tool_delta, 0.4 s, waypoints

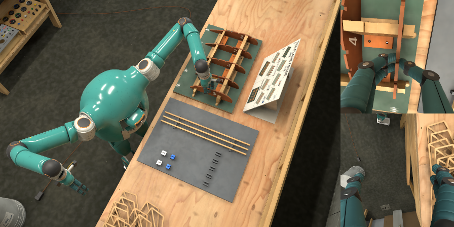R -539 1445 381, 5 100 -1, 84 -5 -54, 126, tips 0 -75 146, 12 74 147, -12 74 147. L 138 1581 955, 23 97 -2, -39 8 -92, 0, tips 0 9 145, 12 -7 147, -12 -8 147. Base. Camera 1681, -5 89 45, 100 6 0

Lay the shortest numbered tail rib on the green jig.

R499499500 L495502523499499501500t500474484i500520489m500520490 B500500500
